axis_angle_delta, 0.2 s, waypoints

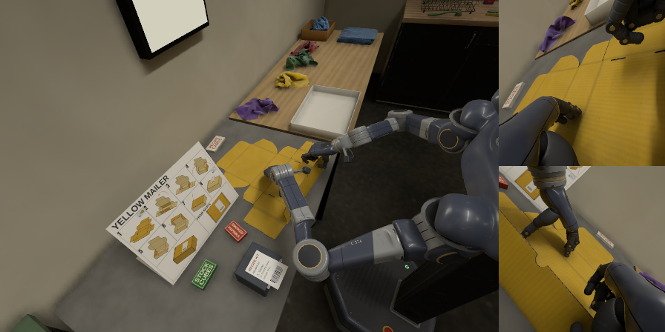R 503 -58 54, 20 8 -98, 92 34 22, 25, tips 17 19 107, 17 74 108, 6 43 74, -10 40 66, -21 39 60. L 595 89 14, 3 -2 -100, -72 69 -3, 96, tips 15 13 123, 21 -106 124, 3 -109 125, -13 -107 122, -28 -104 102. Base. Camera 250 651 834, 46 -52 -72, -80 -59 -8

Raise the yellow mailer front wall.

right position: 2.6 -0.1 -0.8; rotation: 0.33 -0.94 -0.02 4.3; gripper: 2.1; thumb: 0.0 0.5 -0.2; middle: 0.0 0.0 -0.1; ring: 0.0 0.0 0.0; little: 0.1 0.0 0.0
left position: -0.2 0.0 -1.7; rotation: -0.01 0.89 -0.46 0.8; gripper: 9.0; thumb: 0.1 -0.9 0.2; middle: 0.1 0.0 0.1
base: 0.0 0.0 0.0
